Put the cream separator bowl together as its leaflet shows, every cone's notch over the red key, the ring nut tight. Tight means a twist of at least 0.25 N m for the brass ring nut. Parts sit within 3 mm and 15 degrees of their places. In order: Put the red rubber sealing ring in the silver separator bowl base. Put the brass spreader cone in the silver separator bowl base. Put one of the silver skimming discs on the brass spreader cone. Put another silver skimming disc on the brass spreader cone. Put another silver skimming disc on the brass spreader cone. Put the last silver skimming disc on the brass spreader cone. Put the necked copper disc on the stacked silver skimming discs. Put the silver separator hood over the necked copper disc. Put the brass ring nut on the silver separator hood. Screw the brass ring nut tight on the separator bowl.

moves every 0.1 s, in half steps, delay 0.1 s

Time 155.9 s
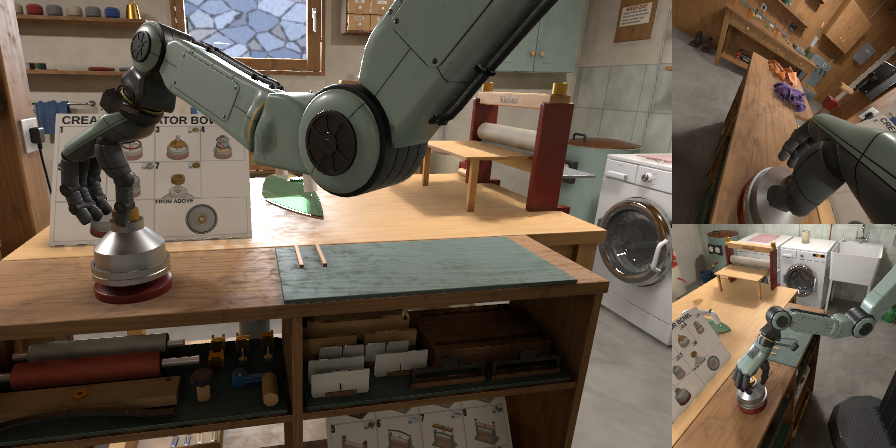C517 R413548415500600501404500528041t520527649i527587650m505586650r484587646e508512359

R524502535
R518502548r500495499
R518502552r500494499
R518500552
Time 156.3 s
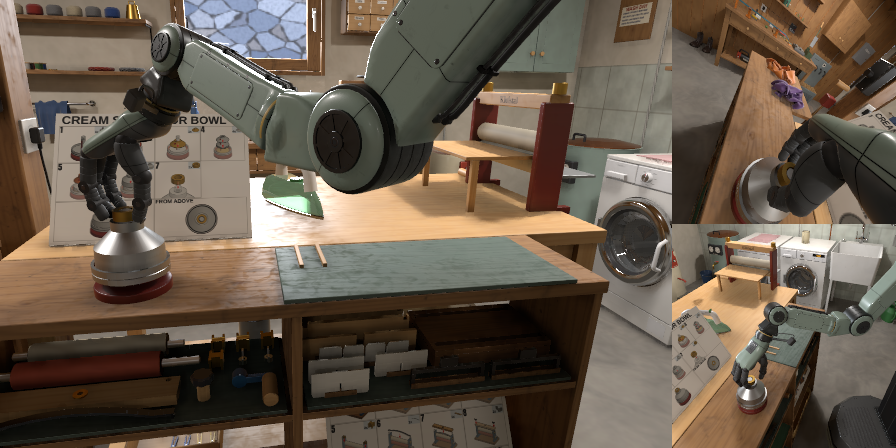C517 R418548423500600500404500528045t520526649i527588650m505591651r484587645e510511363

R516500551m500494499r500499500
R496500537i500494500r500501500
R467500508i500494500m500499500
R454498475i500498500m500501500
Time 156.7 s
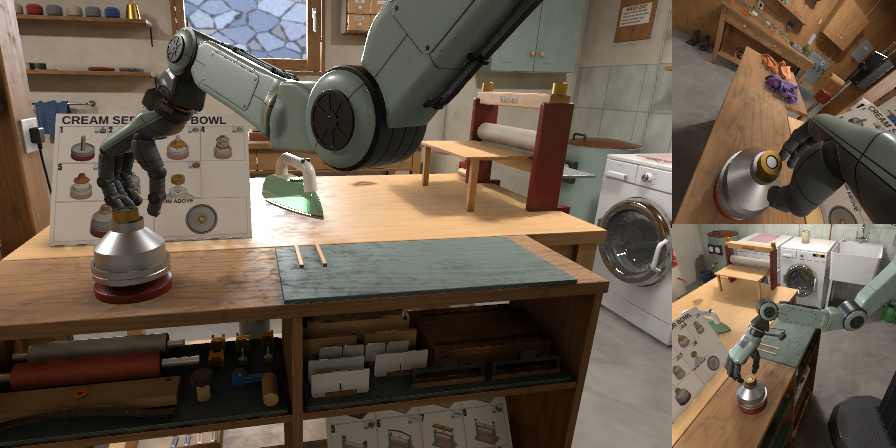C517 R416548431500600499404501528041t519526649i527586650m505586650r484587645e507506368

R463500448i500501500
R480500432t503503500i500501500
R497498431t507509500
R513500450t503507500
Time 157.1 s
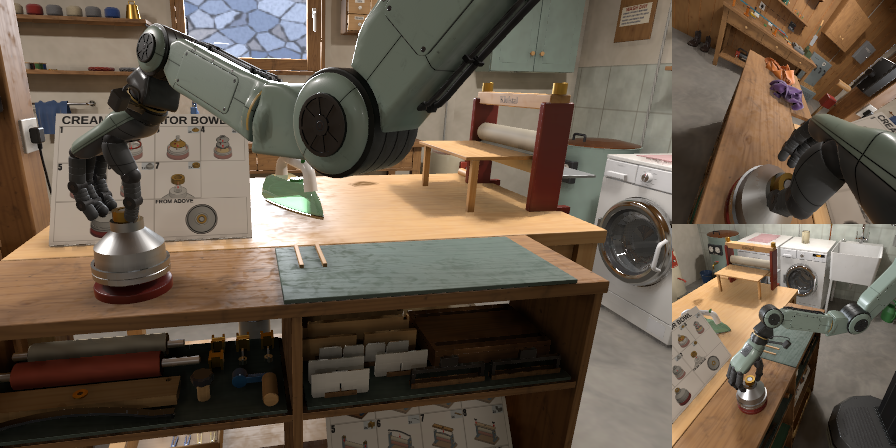C517 R412548420500600500404500528044t519523649i527586650m505587650r484587645e506508363

R526502480t501502500
R530500513t499500500
R524500535t499499500
R518502548r500495499
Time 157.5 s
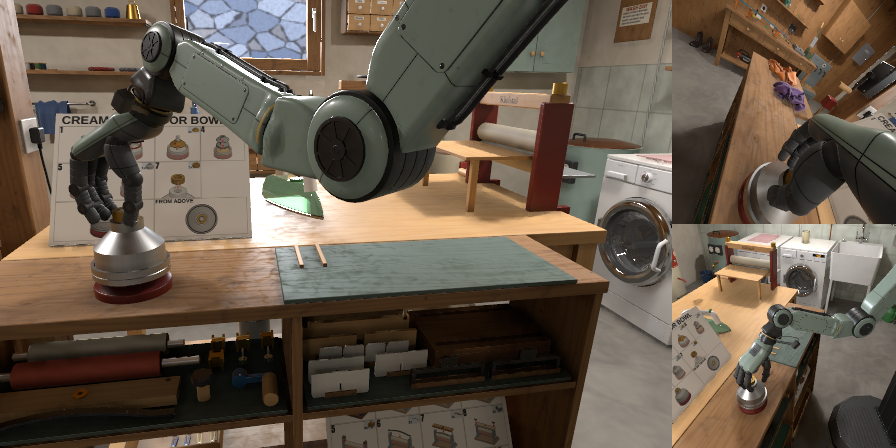C517 R416548418500600500404500528042t520526649i527586650m506589650r484592646e510512360

R518502552r500494499
R518502552m499494499r500498500
R514500550
R496500537i499495499r500501500
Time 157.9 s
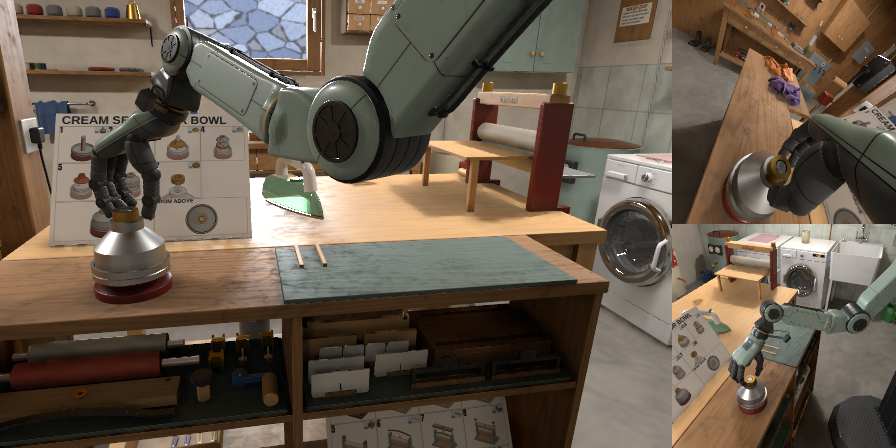C517 R419548428500600500404500528044t519526649i528592651m505587650r484586645e510510365

R467500508i499494499m500501500r500501500
R454500475i500498500
R463500448i500500501
R482498431i500501500
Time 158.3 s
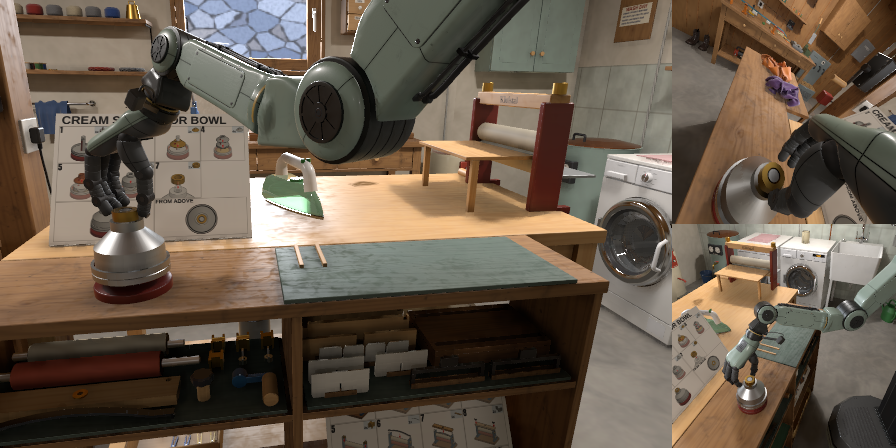C517 R413548428501600500404501528047t514520649i527586650m505587650r484587645e506506367

R498498429t507509499
R512500449t504507499
R526502480t501501500
R529500515
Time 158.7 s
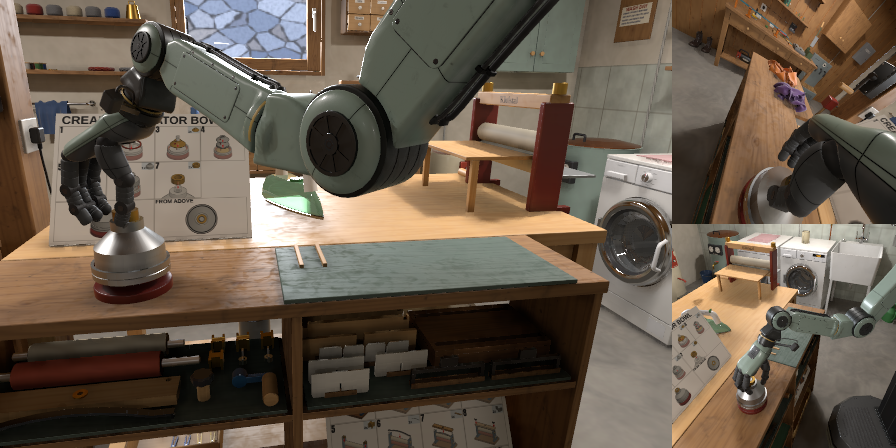C517 R414548415500600501404500528041t520527648i527587650m505587650r484588645e509513359

R523502537
R518502548r500495500
R519500551t499500500m500497500r500494499
R519500551m500494499r500498500
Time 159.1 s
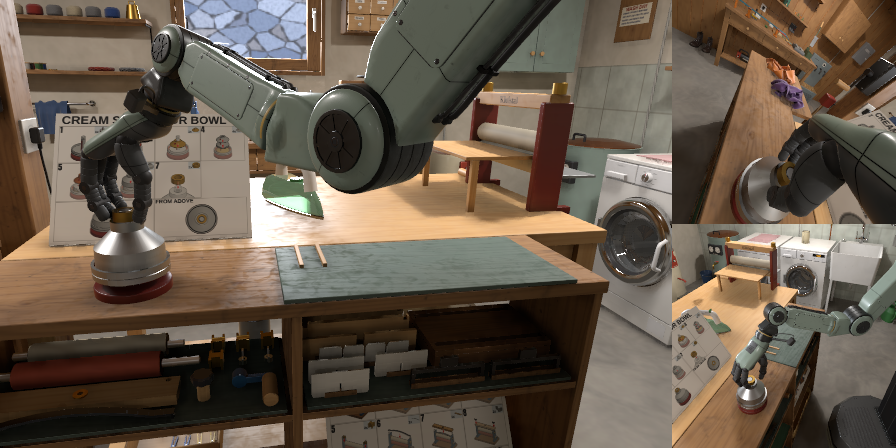C517 R417548422500600500404500528045t520526649i527587650m505592651r484588646e510512362

R514500550m500493499
R495500536i499494500m500498500r500501500
R466500510i500493499
R454498475i500498500m500501500
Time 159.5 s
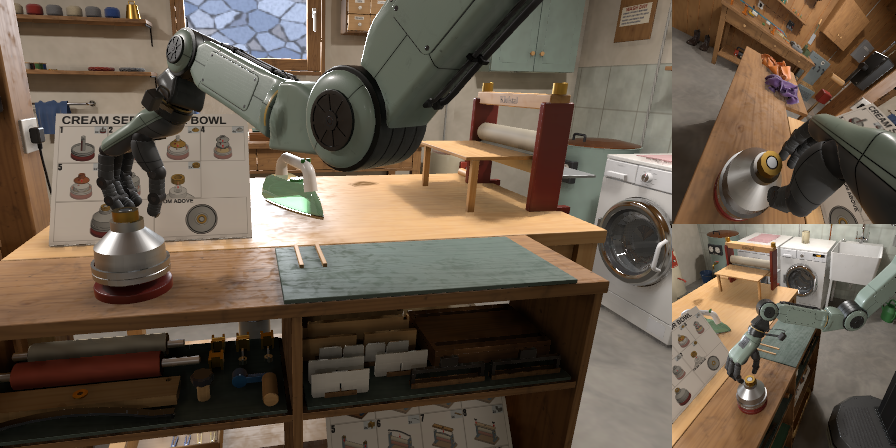C517 R418548431500600499404500528041t519526649i527587650m505586650r484587645e509507368

R464498446i500501500m500501500
R482500431
R497498431t507510500
R512500452
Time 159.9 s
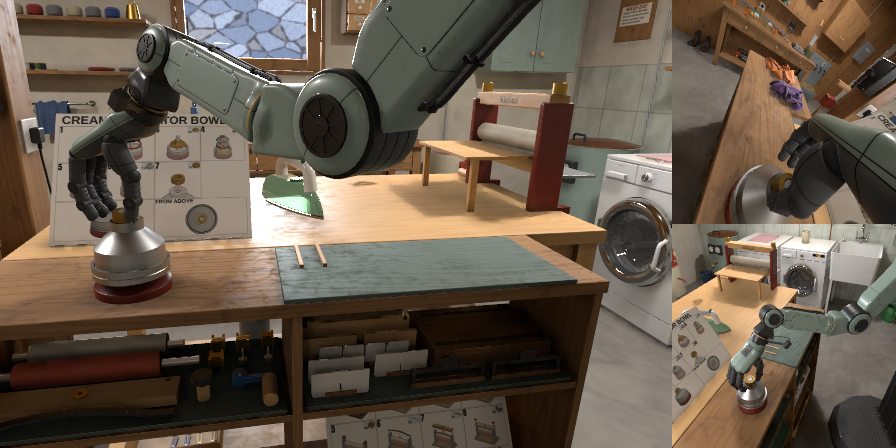C517 R412548418500600500404500528043t519525649i527587650m505586650r484587645e507510361

R526502480t501501500
R530500513
R524500535t499499500
R518502548r500495500
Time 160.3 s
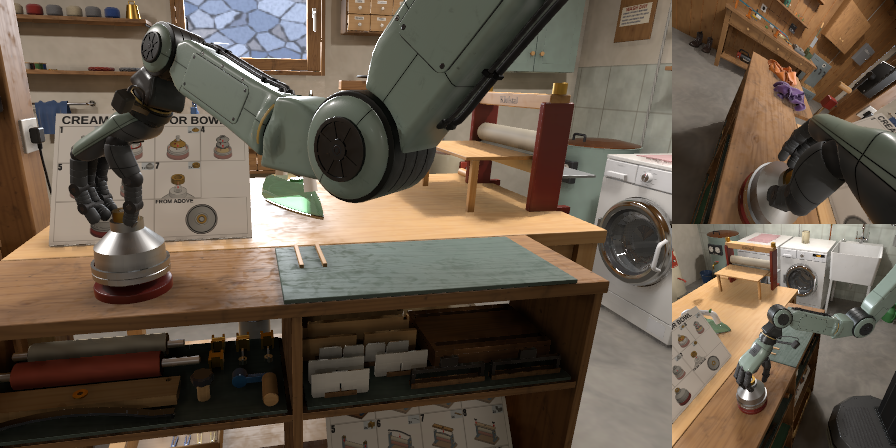C517 R416548417500600500404500528042t520526649i527587650m505587650r484592646e510513359

R518502552r500494499
R518502552m499494499r500498500
R514500550m500494499
R511500541i499494499r500501500
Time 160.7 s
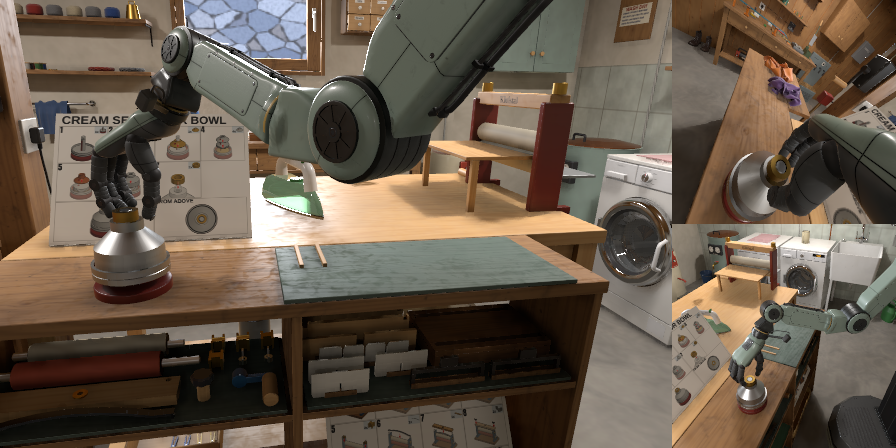C517 R419548428500600500404500528044t519526649i528592651m505587650r484587645e510510365

Ri500494499m500500499
Rm500501500
Ri500501500
hold
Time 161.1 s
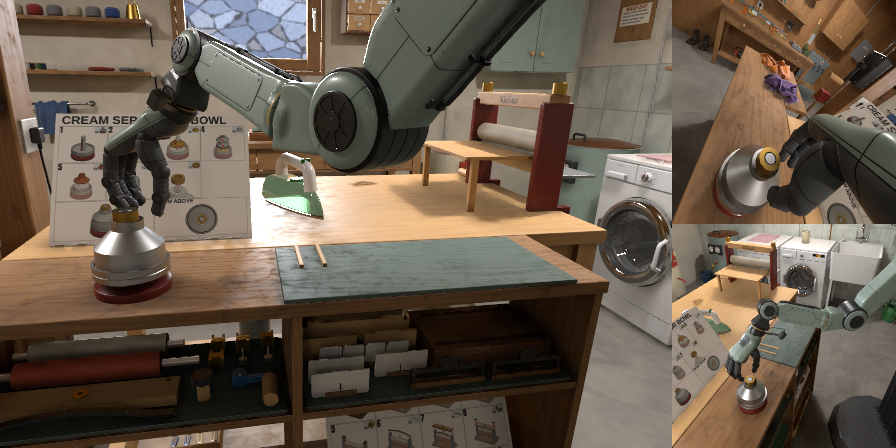C517 R420548431500600500404500528041t519526649i527585649m505586650r484587645e510508368

hold
hold
Rt500496501i500506502m500495497r500499500
Rt500484502i498517503m501480484r500486494
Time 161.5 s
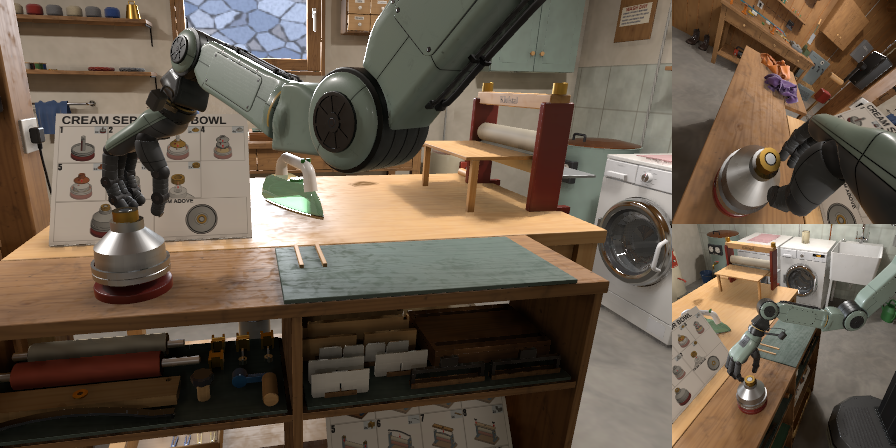C517 R420548431500600500404500528043t519525649i527588650m505585649r484587645e509508368

Rt500472501i495530500m502469464r502465471
Rt500470498i493528497m502474454r503463448
Rt500478496i495519496m502488463r503481451
Rt500488497m501497481r501495471
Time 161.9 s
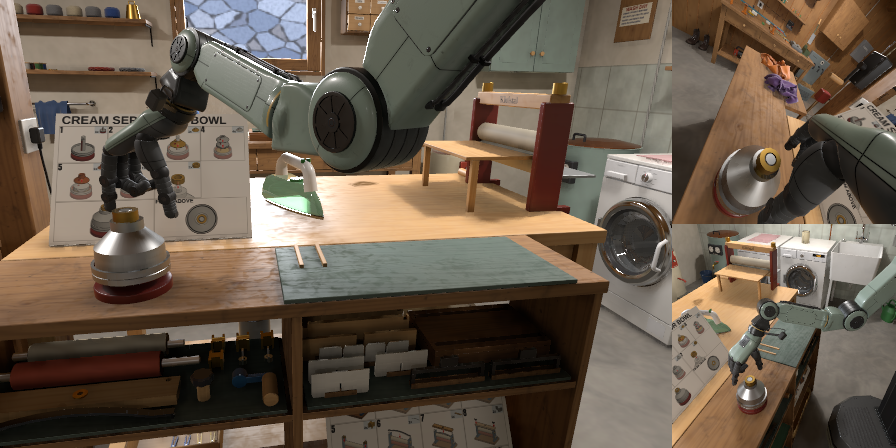C517 R420548431500600500404500528072t519495650i521620650m507553605r487548602e509508368

Rm500499493r500501487
Rm500500495r500500493
Rm500501496r500501496
hold
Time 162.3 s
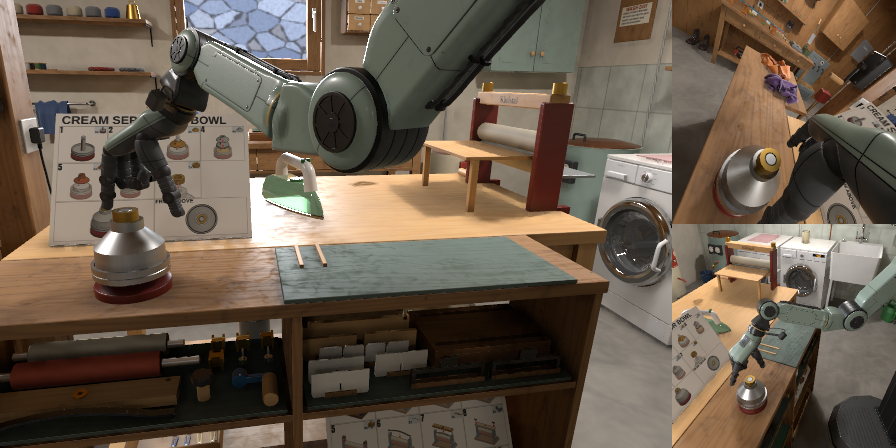C517 R420548431500600500404500528083t519487647i520625648m508552590r487548580e509508368

Rt500507501i499494501
R497498498t500510501i499491501
R494500494i500492501
R491500488t500506500i500494500
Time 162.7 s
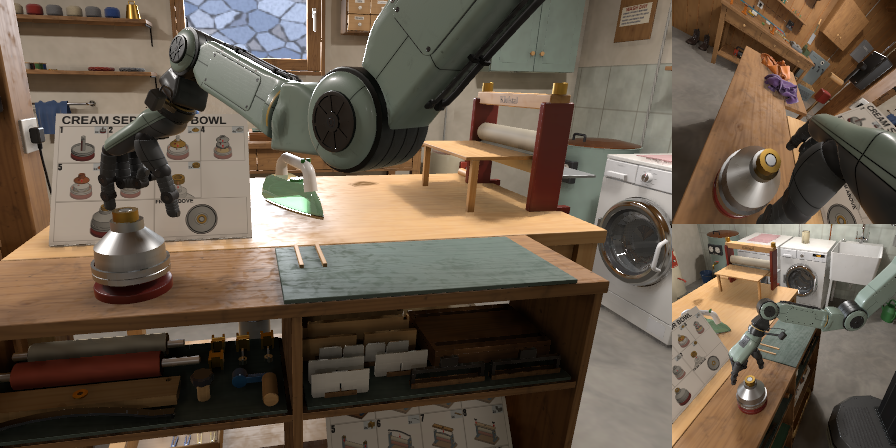C517 R419548431500600500404500528071t519495648i519617650m508553589r487548580e509508368

R489500484t500506500i500494500
R489500484t500507500i500495500
R489500487t500507500i500494500
R491500488t500506500i500494500
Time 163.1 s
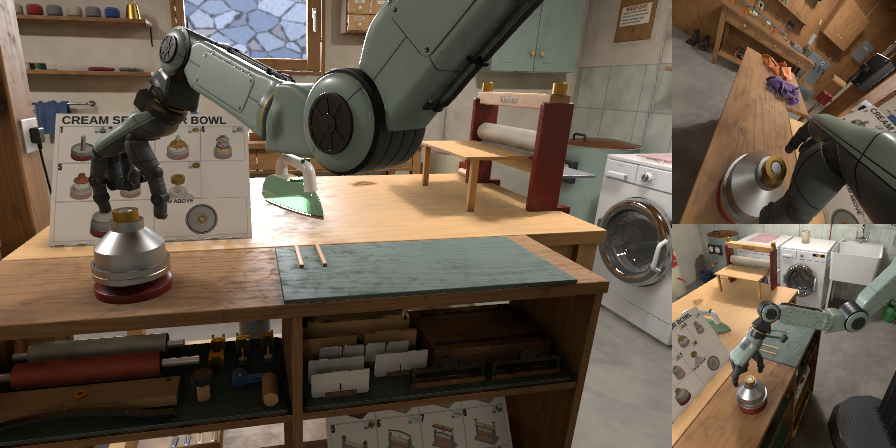C517 R417548428500600500404500528059t519503648i519610650m508553589r487548580e508508366

R493498489t500506500i500494500
R495500492t500506500i500494500
R498500496t500505500i500494500
Rt500505500i500494500
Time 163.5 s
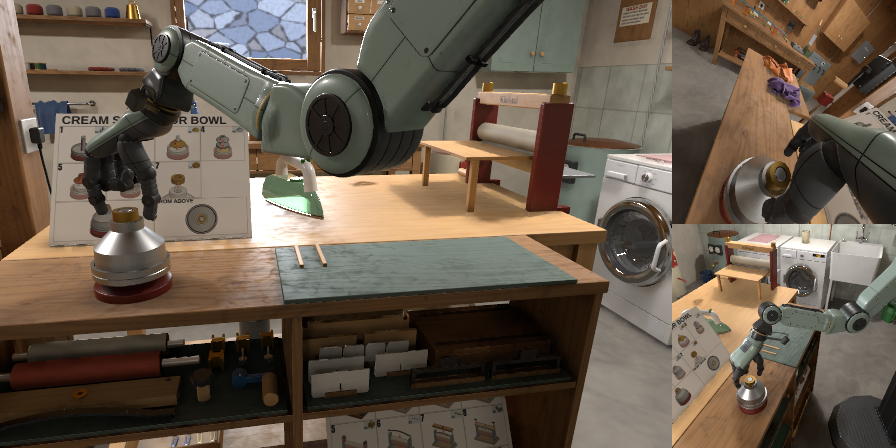C517 R416548426500600500404500528048t519510648i519601650m508553589r487548580e508508365

Rt500505500i500495500
Rt500505500i500495500
Rt500504500i500495500
Rt500504500i500495500
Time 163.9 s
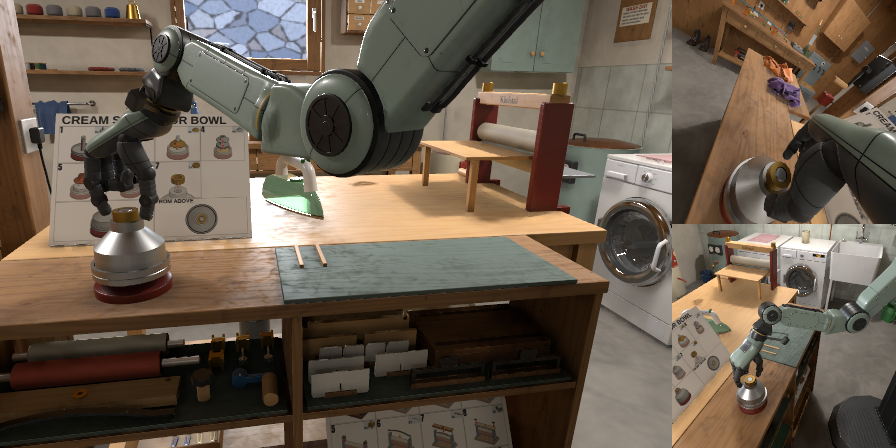C517 R416548426500600500404500528037t519517648i519594650m508553589r487548580e508508365

Rt500504500i500495500
Rt500504500i500495500
Rt500504500i500495500
Rt500503500i500495500
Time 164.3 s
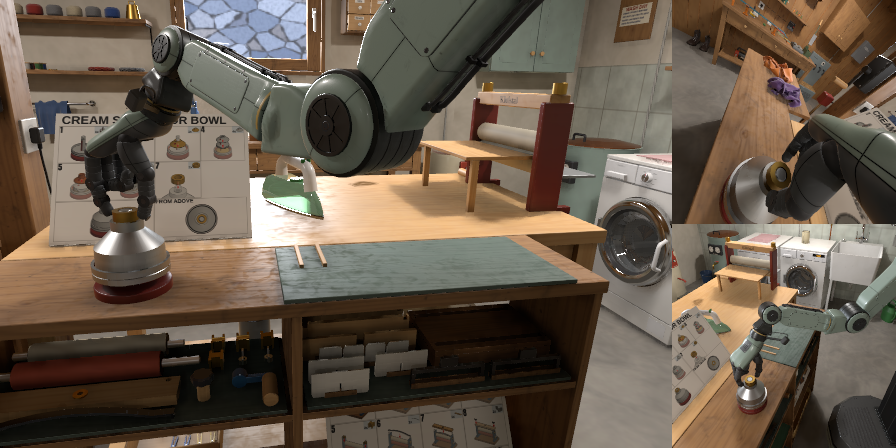C517 R416548426500600500404500528031t519521648i519589650m508552589r487548580e508508365

Rt500504500i500495500
Ri500495500
Rt500504500i500495500
Rt500504500i500495500
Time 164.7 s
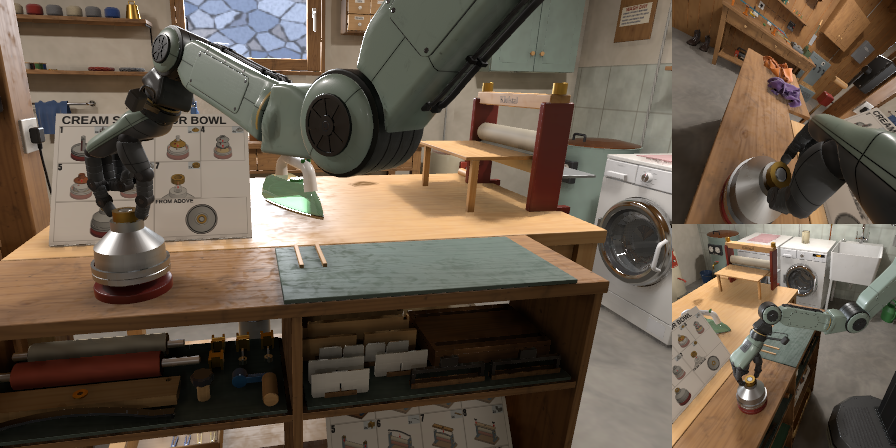C517 R416548426500600500404500528023t519525648i520582650m508552589r487548580e508508365

Rt500504500i500499500
Rt501506499i501493498r500500499
Rt502516496i503483495m500500497r500500497
Rt502526493i504473491m500500496r500500496
Rt502528493i504472491m500500496r500500496
Ri505472491m500500496r500500497
Rt503528492m500500496r500500497
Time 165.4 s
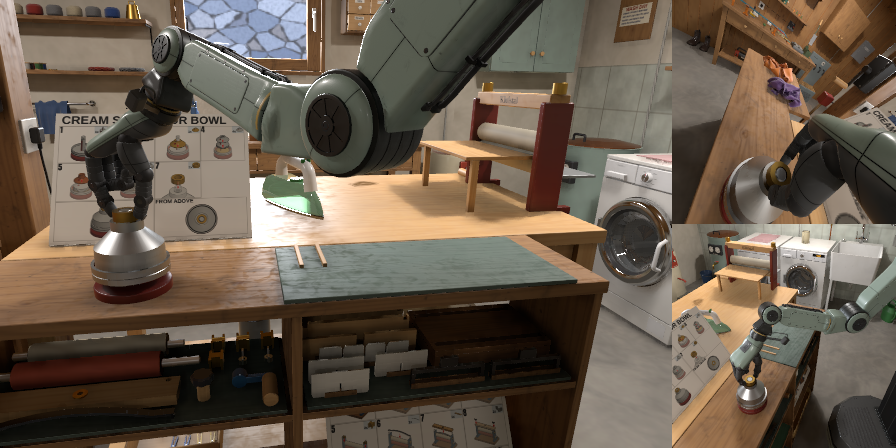C517 R415548426500600500404500528019t519528648i520580650m508553585r487549575e508508365

Rm500500496r500500497
Rm500500496r500501497
Rm500500496r500501497
hold
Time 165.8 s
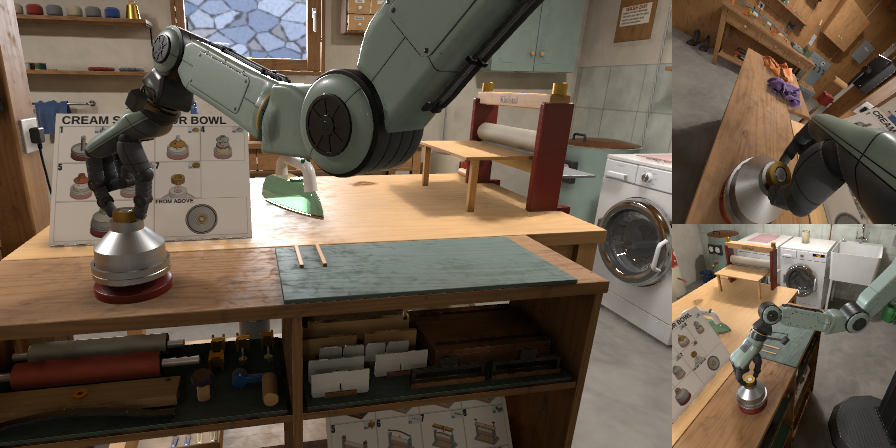C517 R416548426500600500404500528019t519528648i522580650m508553580r487549572e508508365

Rm500501497r500501497
hold
R500500500500504500500
R500500500500516500500t503527492r499502499
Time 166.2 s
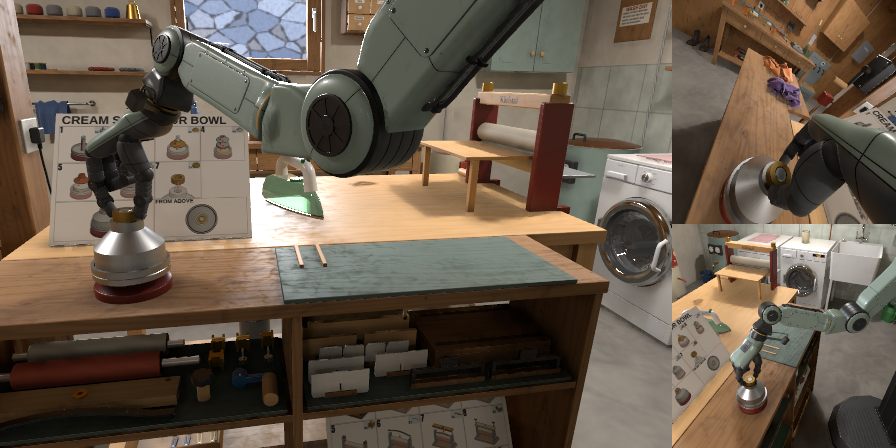C517 R416548426500600500404500528019t519528648i522580650m508554576r487550568e508508365

R500500500500530500500
R498500499500536500500
R498500499502536501500t505528492
R500500500502536501500
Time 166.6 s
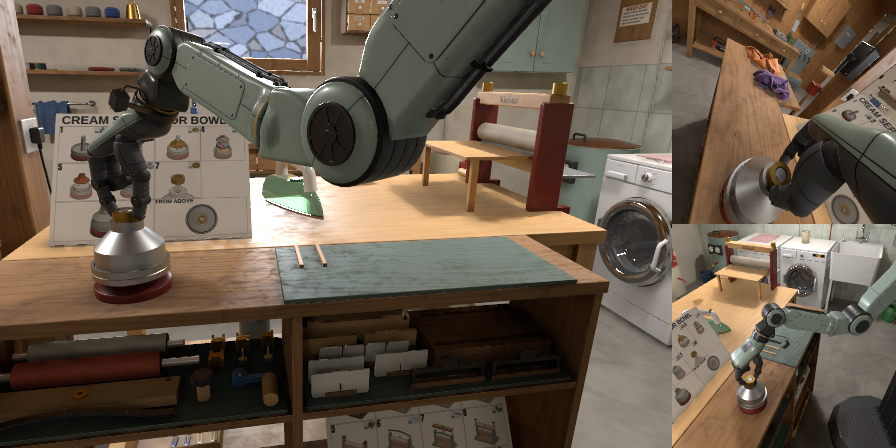C517 R416548426500600500413500549020t517528648i522580650m508554576r486552567e508511361

R500500500501538498500
R500500500501538498500t508528492
R498500499500536500500
R498500499500536500500
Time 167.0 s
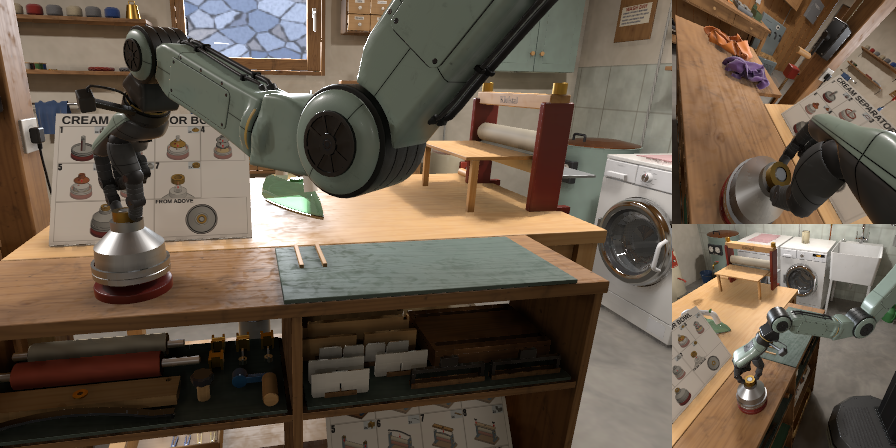C517 R416548426500600500428500569020t517528648i522580650m508554576r486552567e507512358

R498500499501538498500
R497500498501538498500t510529492i502474491
R497500498500534500500
R497500498500522500500
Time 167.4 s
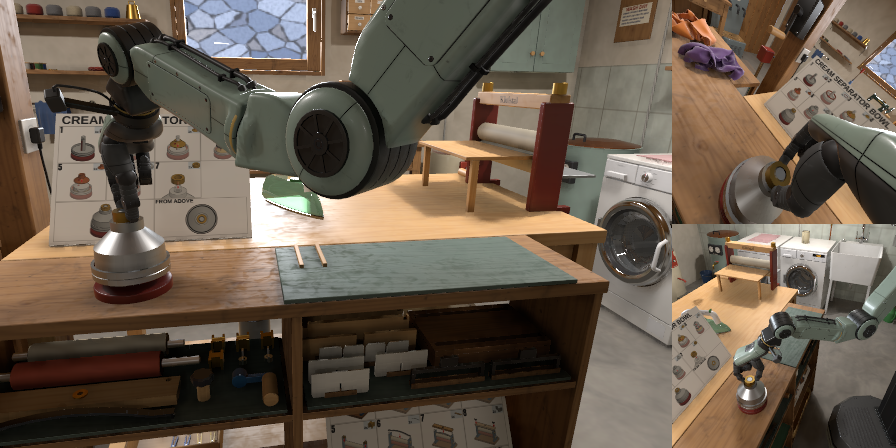C517 R416548426500600500450500586019t515528648i521579650m508554576r486552567e504511355

Rt513529492
hold
hold
R498500499500512500500
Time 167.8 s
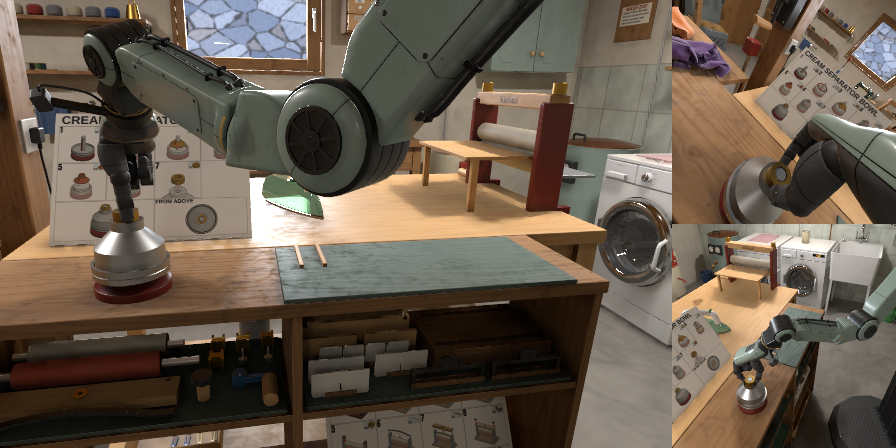C517 R416548426500600500458500591019t519528648i520579650m508554576r486552567e503511355

R498498499500520500500
R498500499501520498500
R498500499501520498500
hold
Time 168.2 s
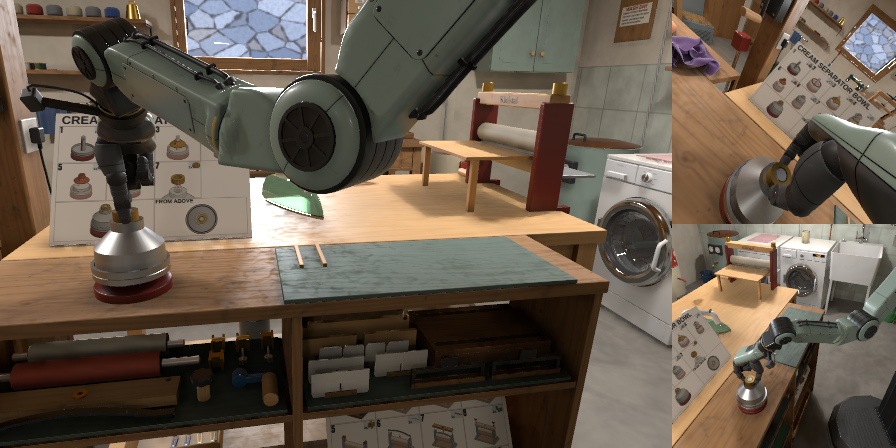C517 R416548426500600500469500595019t519528648i520579650m508554576r486552567e501509354

R500500500500506500500
hold
hold
hold
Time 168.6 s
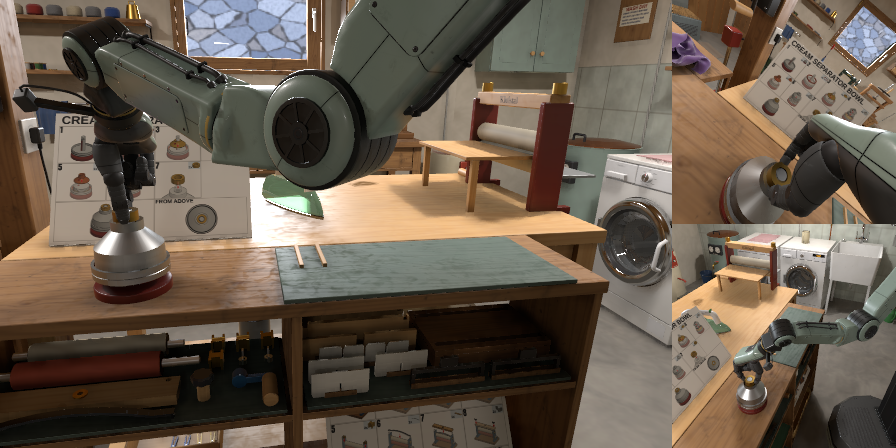C517 R416548426500600500473500596019t518528648i520579650m508554576r486552567e500509354

R500500500500510500500
R500500500500518500500
R500500500500520500500
R500498500500518500500
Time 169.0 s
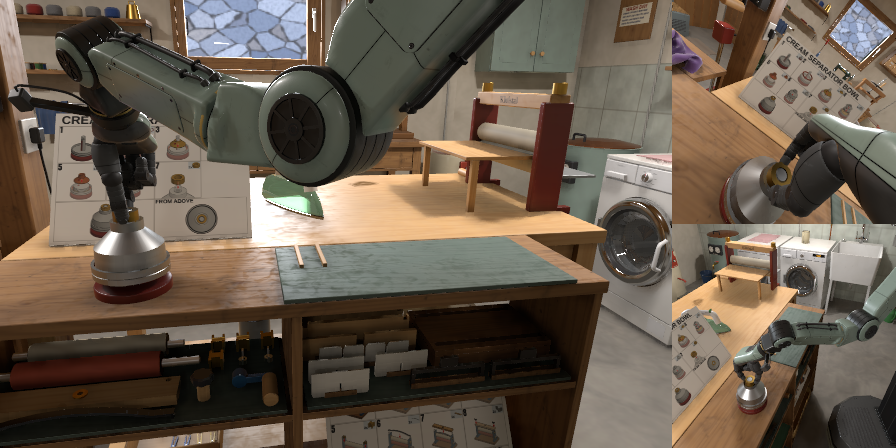C517 R416548426500600500480500598019t518528648i520579650m508554576r486552567e499508354

R500498500500512500500
Rt512529492i504475492
hold
hold
R500500500
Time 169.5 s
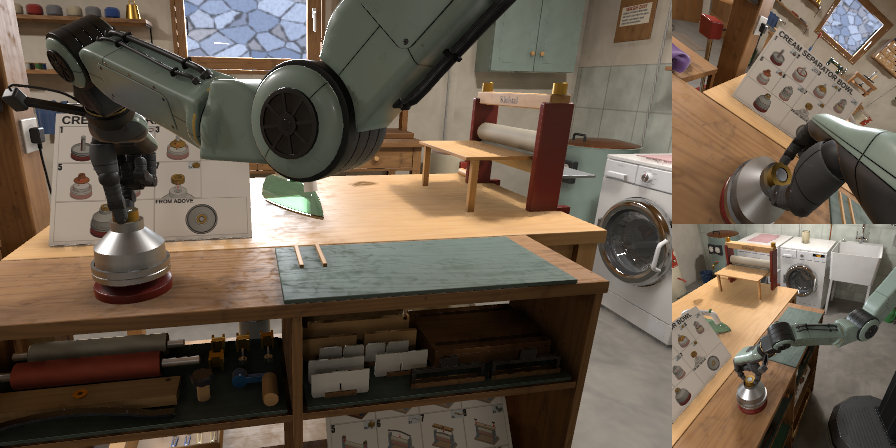C517 R416548426500600500486499599020t518527648i521579650m508554576r486552567e498507354

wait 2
R500498500t506515497i501487497
Rt500499500i500499500
Ri500501500
hold
Rt501500500
Ri500501500
Rt501496500i500505500m500500501r500500501
Rt501492500i499511500m500499506r500498505
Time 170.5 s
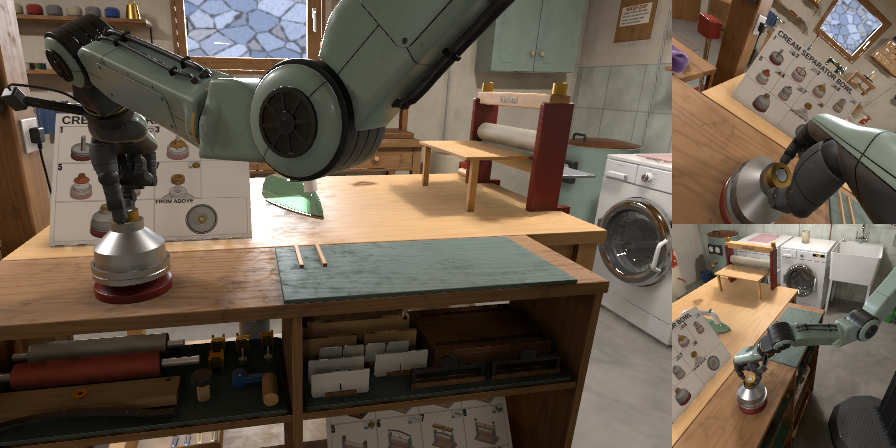C517 R416548426500600500487500599024t518525649i520582650m508554576r486552567e498507354

Rt502490500i499512500m500500507r500499506
Rt501491500i499511500m500500507r500499506
Ri500507500m500500507r501499506
Rt500498500m500499506r501498505
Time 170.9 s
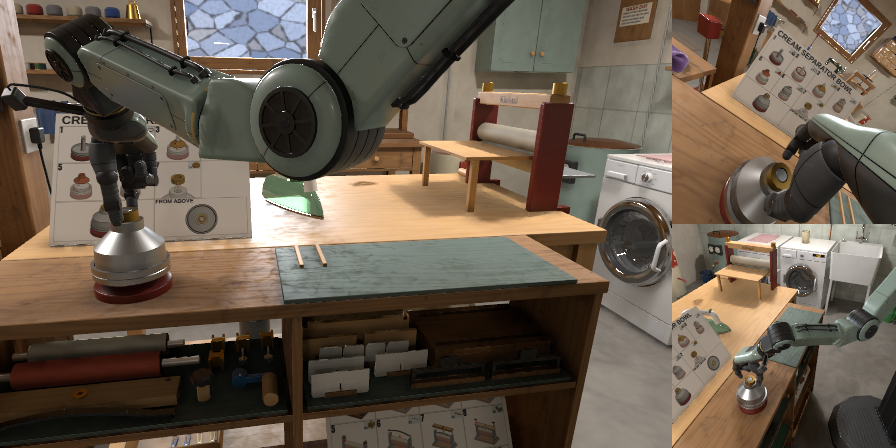C517 R416548426500600500487500599041t519514649i519596650m508553584r486551574e498507354

Rr500498504
Rt500501500r500499502
R500496500
R500484500
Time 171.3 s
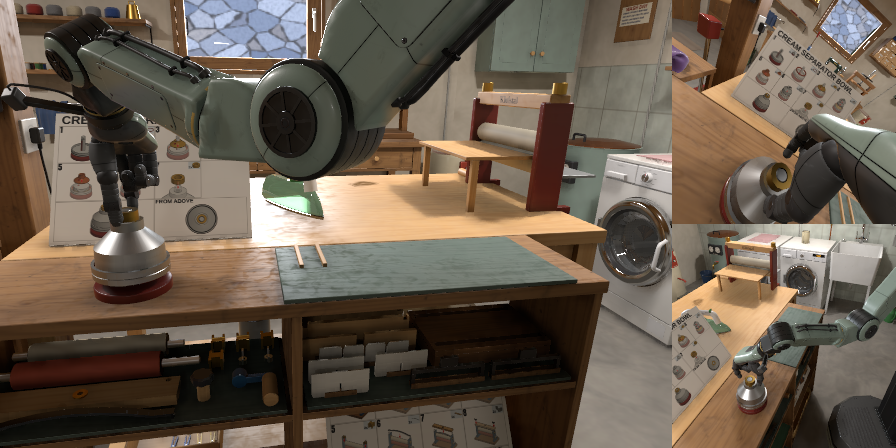C517 R416548426500600500487500599043t519513649i520598650m508552589r486548579e498507354

R500468500
R500448496
R503430488
R506428466
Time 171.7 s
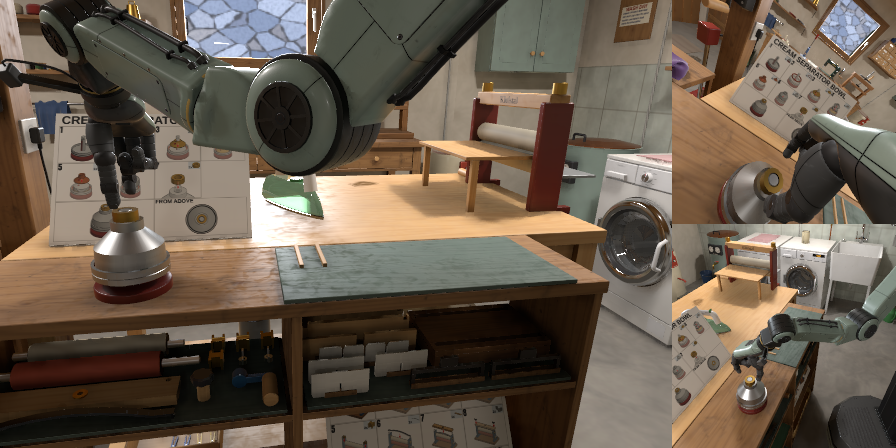C517 R416537425499600501487499599042t519514649i520598650m508552589r487548579e496505354

R508436444
R510452429
R511468430
R508482444
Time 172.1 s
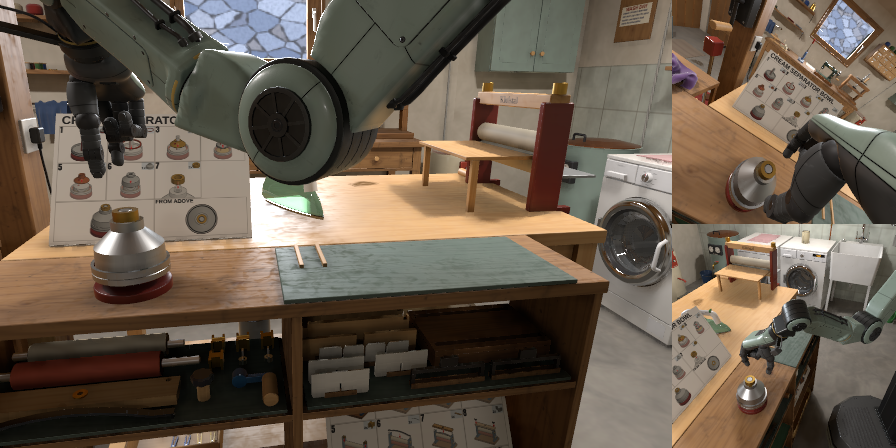C517 R417526413499600501487499599042t519514649i520598650m508552589r487548579e496507350

R505492464
R503498483
hold
hold
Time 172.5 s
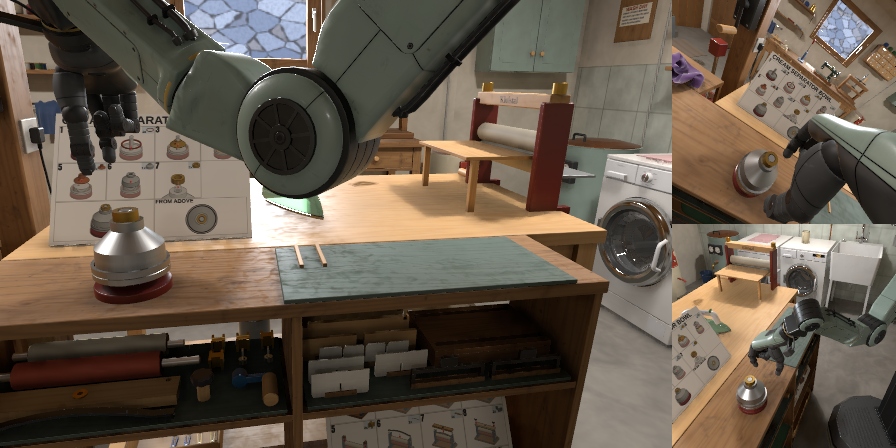C517 R418524406499600501487499599042t519514649i520598650m508552589r487548579e496509346

hold
hold
hold
hold
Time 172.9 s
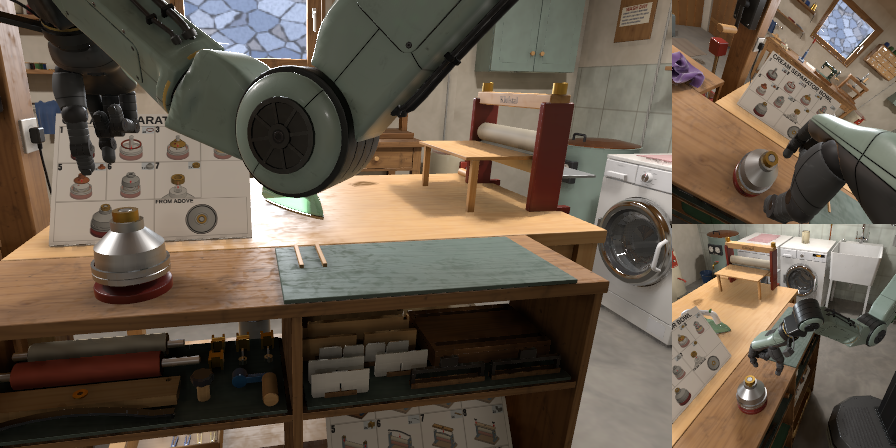C517 R418524406500600500487500599042t519514649i520598650m508552589r487548579e496509346

hold
hold
hold
hold
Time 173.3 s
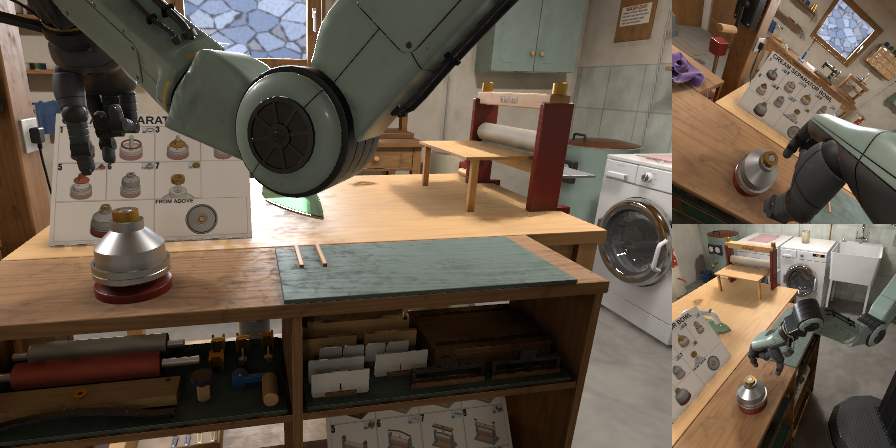C517 R418524406500600500487500599042t519514649i520598650m508552589r487548579e496509346

done
